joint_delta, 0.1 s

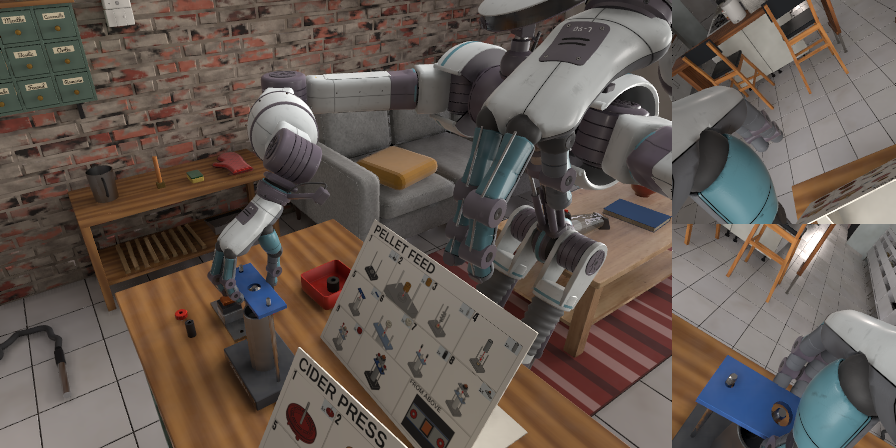R joints 114 27 -89 100 -124 78 -108, 783 43 231, 1 1 -100, 100 7 1, 51, tips 21 20 153, 33 91 154, 9 90 154. L joints 122 67 -53 92 73 -103 28, 679 524 577, 0 0 -100, -98 -19 0, 119, tips 21 14 152, 30 -130 154, 6 -130 154. Torso joints 477. Base. Camera 989 773 793, -40 -76 -51, -87 48 -3

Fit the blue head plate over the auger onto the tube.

R489500493499488491504485t501520497i499492499m500491497 L500500500500500501500500 B500500500
